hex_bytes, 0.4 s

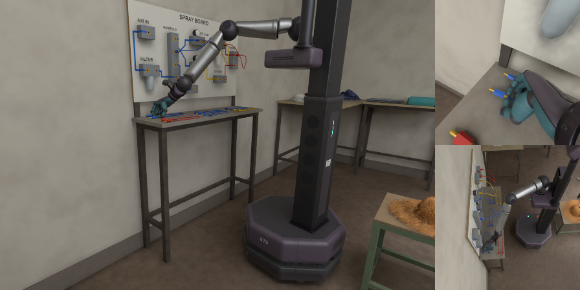R -315 220 1343, -23 92 -32, -82 -1 57, 1, tips 18 33 105, 19 55 107, 6 44 74, -10 40 66, -22 39 60. Base. Camera 996, 0 25 97, 100 -2 0

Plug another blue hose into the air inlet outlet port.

800800800800800800FFF80986E7DE8157D17D68057FD7E08017FB7E380B8017D9800800800
